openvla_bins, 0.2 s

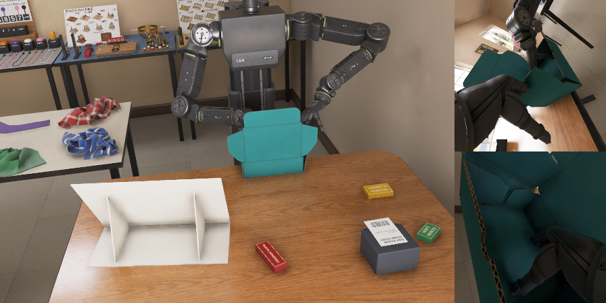R 147 49 1800, 9 89 45, 61 30 -73, 81, tips 13 -10 102, 17 89 104, 3 90 105, -11 90 102, -23 87 86. L 324 -81 1777, 10 99 8, 92 -12 36, 81, tips 13 10 103, 17 -87 105, 3 -90 105, -11 -90 102, -24 -88 86. Base. Camera 1666, -8 -88 -47

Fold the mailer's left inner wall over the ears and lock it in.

128 128 128 128 128 128 228 128 128 128 128 128 128 128 128 128 128 128 128 128 128 128 118 133 124 118 147 120 245 128 124 129 128 135 129 128 133 128 128 132 128 128 130 130 128 128 128
